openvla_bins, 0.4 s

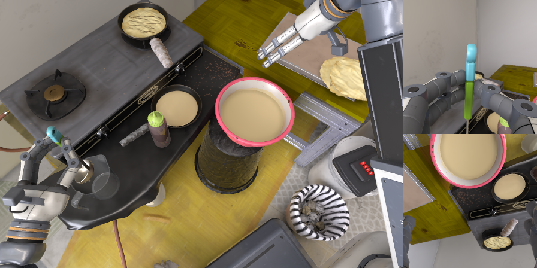R 209 -210 572, -16 10 98, -84 50 -19, 126, tips 0 -75 146, 12 74 147, -12 74 147. L -286 19 487, 8 -91 40, 99 12 8, 4, tips 0 10 145, 12 -10 146, -12 -10 146. Camera 878, 2 -43 -90

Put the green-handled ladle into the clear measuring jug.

127 128 128 128 128 128 255 128 128 128 128 128 128 128 128 128 125 141 160 128 128 128 0 128 128 128 128 128 128 128 128 128
